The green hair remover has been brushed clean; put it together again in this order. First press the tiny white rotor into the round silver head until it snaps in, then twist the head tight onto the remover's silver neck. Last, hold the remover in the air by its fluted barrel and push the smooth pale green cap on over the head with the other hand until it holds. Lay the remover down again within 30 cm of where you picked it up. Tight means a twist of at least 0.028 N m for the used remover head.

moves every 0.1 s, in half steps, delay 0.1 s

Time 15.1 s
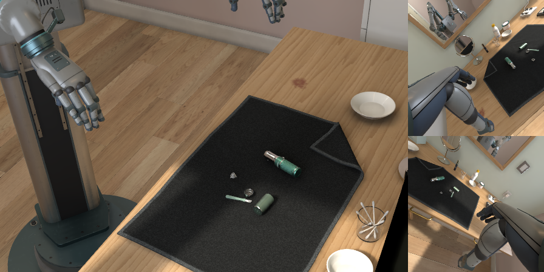C540 R427682500500600500578500437093t515490622i521603619m504605623r487605619l472601598e336587534 L520675579500600499422500563093t515510622i521397619m504395623r487394619l472398598e432583585

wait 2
Li501500500r500508502l500502501
Li502500500m501500500r500536501l501519507
Lm502500500r501558485l504543503
Li502500500r503562465l508561482
Lr504541461l509550468
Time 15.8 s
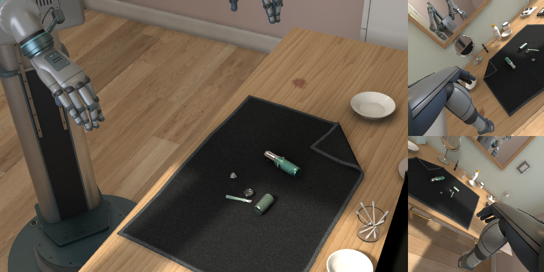C540 R427682500500600500578501437093t515490622i521603619m504605623r487605619l472601598e336587534 L520675579500600499422500563093t515510622i523397619m505395623r487440616l474427605e432583585

Lr503518471l507528470
Lr501503488l503508486
Lt500499500i500501500m500501500r500501494l502502493
L501502496t500488500i500510503m500512500r500501496
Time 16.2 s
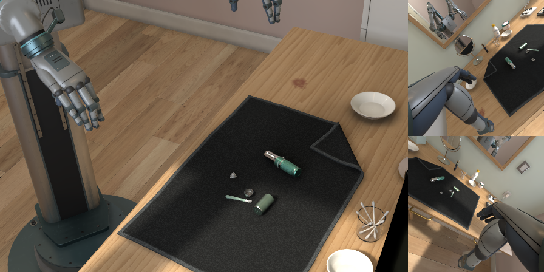C540 R427682500500600500578501437093t515490622i521603619m504605623r487605619l472601598e336587534 L520675579500600499422500563093t515510622i524397619m506395623r491467581l481467574e432583585

L501504491
L501504491t500489500m500512500
Lt500488500i500510502m500511500
L499502498t500489500i500512501m500512500
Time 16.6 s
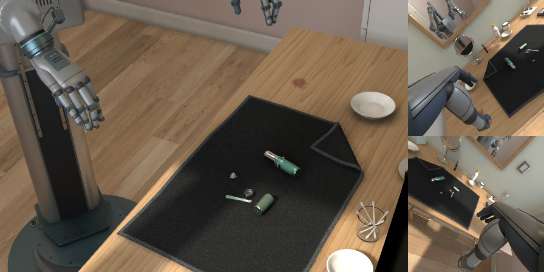C540 R427682500500600500578501437093t515490622i521603619m504605623r487605619l472601598e336587534 L520675578500600499422500563077t515499622i524406622m506407623r491469578l481468571e432583584

Lt500490500i500512501m500512500
L500500500t500493500i500511500m500512500
Lt500495500i500510500m500512500
Lt500495500i500509500m500512500
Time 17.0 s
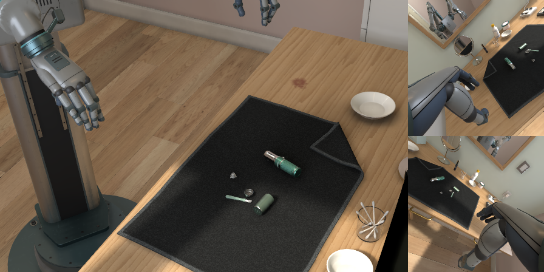C540 R427682500500600500578501437093t515490622i521603619m504605623r487605619l472601598e336587534 L520676578500600499422500563049t515486622i524421623m506423623r491469578l481468571e432583584

Lt500494500i500514500m500512500
Lt500493500i500507500m500506500
L502502499t500492500i500508500m500504500
L504510492503500501500t500490500e506500500
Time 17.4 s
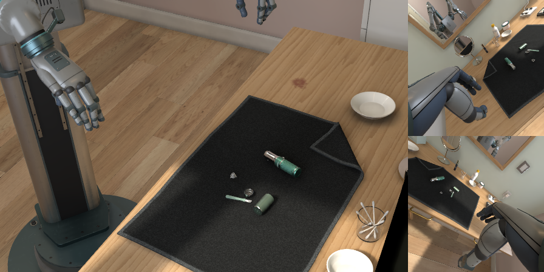C540 R427682500500600500578501437093t515490622i521603619m504605623r487605619l472601598e336587534 L520676578500600499422500563030t515479622i524433623m506435623r491469578l481468571e432583584

L507524483506500500500t500497499i499505499m500503499e515500499
L508536474508502499500t501486495i498509498m500509497r500501497l501500498e521502499
L508546463511502500500t500497499i500501500m500502499r500500499l501500500e529504498
L507556449511500500500t501487496i500505499m500505498r500501498l501500498e536506500
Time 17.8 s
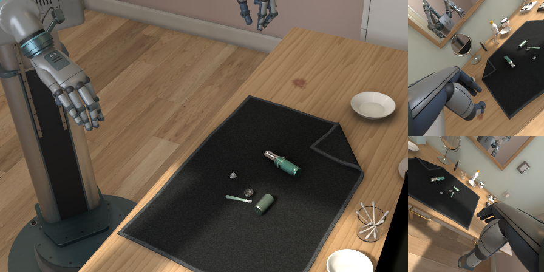C540 R427682500500600500578500437093t515490622i521603619m504605623r487605619l472601598e336587534 L521682574499600504423497563013t516469620i523441622m506440622r491469577l482468570e437584584

L504562435510500498500t502481493i499508497m500508496r500501496l501501496e542506500
L496566425509500497500t499503502i500496501m500496502r500500501l500500501e545508501
L488564413507500495500t499508504e550510503
L480558405502498495500i501492502m500491503l500499502e551512505
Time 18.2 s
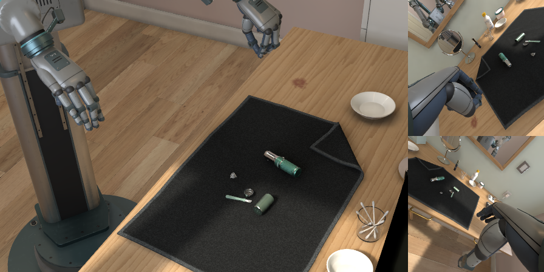C540 R427682500500600500578500437093t515490622i521603619m504605623r487605619l472601598e336587534 L521695559500599512423492563003t516460619i523442622m506442621r491469576l482469568e447586583

L469550398501496496500l501499502e553514506
L461538393497494497500e555516510
L455520395494490496500e551516511
L452504398492488496500e548518510
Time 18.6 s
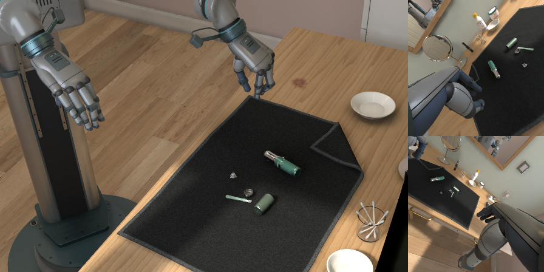C540 R427682500500600500578501437093t515490622i521603619m504605623r487605619l472601598e336588534 L514706537502599512420494560017t515468622i523437623m506436623r491469578l482468570e458590585

L451490405491488499500e546518511
L452480415489486500500e542518510
L457472428489486500500e536518512
L464468443492486501500e532516512
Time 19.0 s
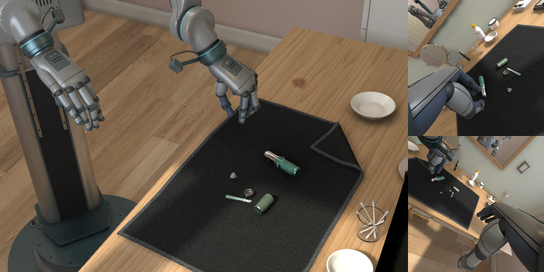C540 R427682500500600500578500437093t515490622i521603619m504605623r487605619l472601598e336587534 L503703517502600506414499552017t515469622i523437623m506436623r491469579l482468570e467594587

L471464455492488503500e528514511
L478468468492490503500e520510510
L485476478494492502500e515508507
L491484486e510506505
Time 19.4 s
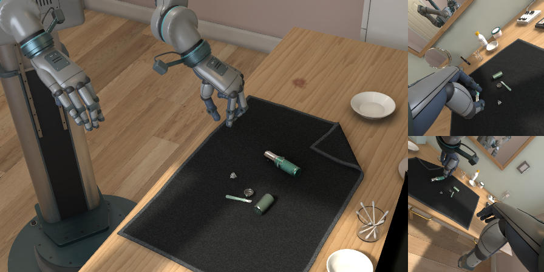C540 R427682500500600500578500437093t515490622i521603619m504605623r487605619l472601598e336587534 L497696508500600501410500544017t515469622i523437623m506436623r491469579l482468570e472596589

L495492493500498500500e505504502
L499498498
hold
hold
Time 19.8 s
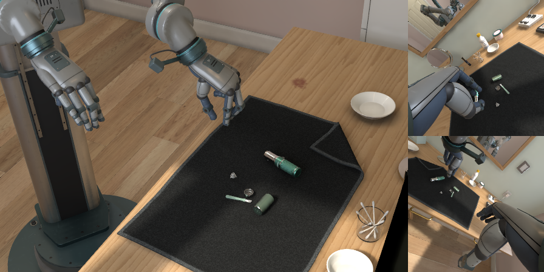C540 R427682500500600500578501437093t515490622i521603619m504605623r487605619l472601598e336588534 L496694506500600500410500543017t515469622i523437623m506436623r491469579l482468570e473597589

hold
R500508500e500508500 L500508500e500508500
R500522500e500522500 L500522500e500522500
R500536500e500536500 L500536500e500534500
R500548500e504540501 L500546500e499542498
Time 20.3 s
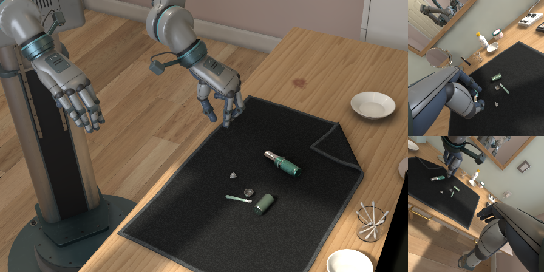C540 R427685501500600500578500437093t515490622i521603619m504605623r487605619l472601598e336592534 L496697507500600500410500543017t515469622i523437623m506436623r491469579l482468570e473601589

R500554500e509542501 L500552500e501544496
R500546500e504540501 L502546499e499542498
R500540500e500540500 L500542500e500540500
R500538500e500540500 L500540500e500540500
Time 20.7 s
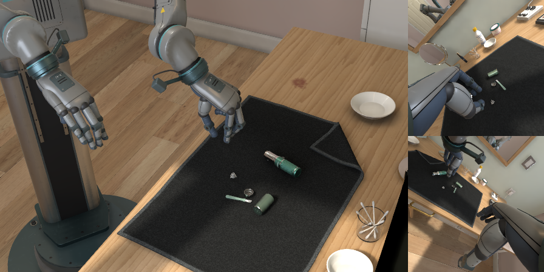C540 R427696501499600500578501437093t515490622i521603619m504605623r487605619l472601598e337601534 L496708506500600500410500543017t515469622i523437623m506436623r491469579l482468570e473611588

R500538500e500540500 L500540500e500540500
R500538500e498540501 L500538500e499538503
R500540500e500540500 L500540500e499540503
R500542500e502542499 L500542500e500540500
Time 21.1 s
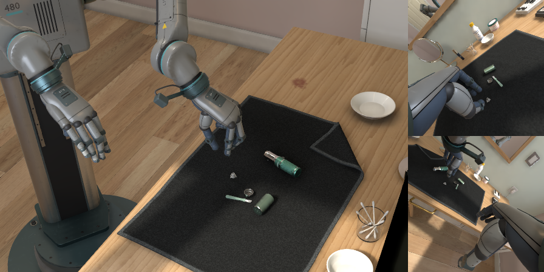C540 R427704501500600500578501437093t515490622i521603619m504605623r487605619l472601598e337610534 L496717506500600500410500543017t515469622i523437623m506436623r491469579l482468570e473619588

R500540500e500540500 L500540500e501540502
R500538500e498542501 L500538500e501540504
R500530500e491542499 L500530500e501538508
R500518500e491530499 L500516500e500524506
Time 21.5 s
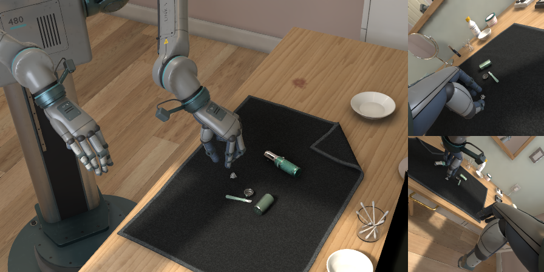C540 R427713501499600500578501437093t515490622i521603619m504605623r487605619l472601598e336619534 L496725506500600500410500543017t515469622i523437623m506436623r491469579l482468570e473628589

hold
hold
R500500500
hold
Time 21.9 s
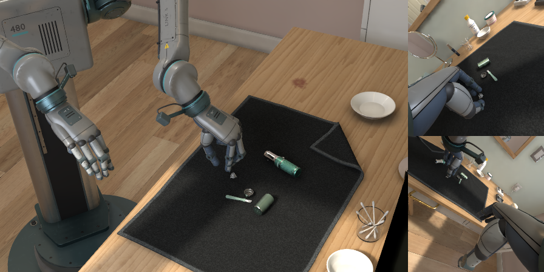C540 R427714501500600500578500437093t515490622i521603619m504605623r487605619l472601598e336620534 L496726506500600500410500543017t515469622i523437623m506436623r491469579l482468570e473629589

L500502500
L500504500
L503506501
L507510502
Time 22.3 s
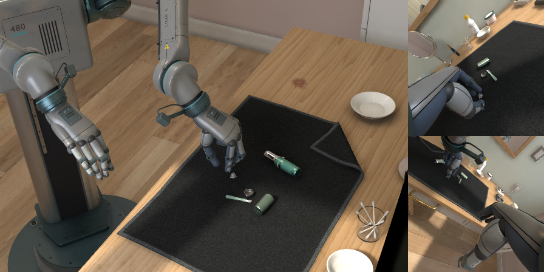C540 R427714500500600500578500437093t515490622i521603619m504605623r487605619l472601598e336620534 L496727507500600500410500543017t515469622i523437623m506436623r491469579l482468570e473629589

L507512502
L504510501
L504510501
L504510501
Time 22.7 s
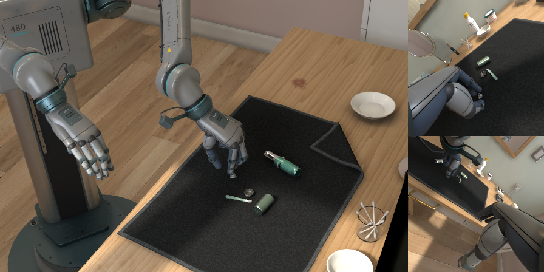C540 R427714500500600500578500437093t515490622i521603619m504605623r487605619l472601598e336620534 L498729507500600500410500543017t515469622i523437623m506436623r491469579l482468570e473630588

L506510500
L506510500
L506510500
L505508502
